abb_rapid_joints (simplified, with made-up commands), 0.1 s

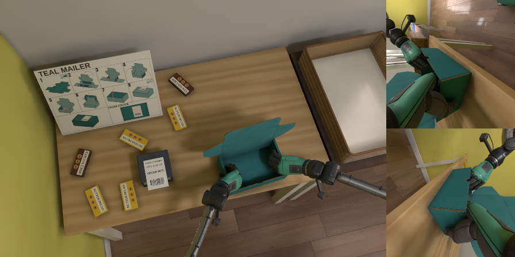R joints 85 19 -96 77 76 -22 -54, 620 91 840, 68 11 -73, -17 98 -1, 7, tips 16 42 123, 21 63 124, 4 64 124, -12 64 121, -27 67 109. L joints 38 68 -39 103 79 -43 -80, 567 308 844, 64 22 -73, -11 97 19, 5, tips 16 -37 123, 21 -58 126, 4 -56 124, -12 -52 121, -27 -55 109. Torso joints 227. Base. Camera 252 442 2121, 37 -2 -93, -5 -100 0
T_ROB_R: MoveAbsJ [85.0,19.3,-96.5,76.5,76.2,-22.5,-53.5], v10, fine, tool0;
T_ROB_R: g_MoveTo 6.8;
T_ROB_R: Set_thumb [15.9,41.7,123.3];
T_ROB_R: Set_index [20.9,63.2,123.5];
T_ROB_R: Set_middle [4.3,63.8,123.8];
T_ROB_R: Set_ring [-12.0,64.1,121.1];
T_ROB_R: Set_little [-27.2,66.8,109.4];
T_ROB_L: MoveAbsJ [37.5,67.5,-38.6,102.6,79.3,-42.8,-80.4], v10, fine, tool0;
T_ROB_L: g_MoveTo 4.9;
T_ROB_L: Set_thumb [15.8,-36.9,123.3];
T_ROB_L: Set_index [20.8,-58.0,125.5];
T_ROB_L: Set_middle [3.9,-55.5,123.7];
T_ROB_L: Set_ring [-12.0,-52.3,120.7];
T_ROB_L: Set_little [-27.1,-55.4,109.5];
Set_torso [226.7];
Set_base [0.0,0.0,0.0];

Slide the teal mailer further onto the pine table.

T_ROB_R: MoveAbsJ [85.0,18.6,-96.3,75.6,77.1,-22.4,-54.4], v50, fine, tool0;
T_ROB_R: g_MoveTo 0.0;
T_ROB_R: Set_thumb [18.8,65.2,111.8];
T_ROB_R: Set_index [20.9,56.2,121.5];
T_ROB_R: Set_middle [4.3,58.8,122.8];
T_ROB_R: Set_ring [-12.0,61.8,120.5];
T_ROB_R: Set_little [-27.2,65.6,109.4];
T_ROB_L: MoveAbsJ [38.0,66.9,-38.6,101.8,79.5,-42.9,-81.0], v40, fine, tool0;
T_ROB_L: g_MoveTo 0.0;
T_ROB_L: Set_thumb [18.9,-63.8,111.4];
T_ROB_L: Set_index [19.8,-44.0,120.5];
T_ROB_L: Set_middle [3.9,-52.0,122.3];
T_ROB_L: Set_ring [-11.8,-51.1,119.9];
T_ROB_L: Set_little [-27.1,-54.4,109.5];
